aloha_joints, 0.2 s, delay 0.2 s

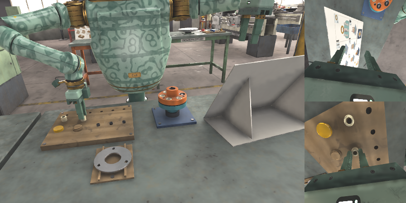R joints 87 53 -117 127 -137 80 -27, 326 -226 28, 0 0 -100, -99 11 0, 20. L joints 105 74 -83 106 147 -128 -9, 412 386 297, 2 -9 -100, -100 -2 -2, 60. Torso joints 397. Base. Camera 1065 0 408, -90 8 -43, 11 99 -5
[1.833, 1.285, -1.445, 1.842, 2.570, -2.227, -0.164, 0.55, 1.526, 0.932, -2.041, 2.213, -2.388, 1.391, -0.472, 0.19, 0.397, 0.000, 0.000, 0.000]

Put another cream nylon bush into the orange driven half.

[1.832, 1.285, -1.445, 1.841, 2.569, -2.227, -0.166, 0.55, 1.575, 0.818, -1.973, 2.251, -2.340, 1.494, -0.398, 0.00, 0.397, 0.000, 0.000, 0.000]
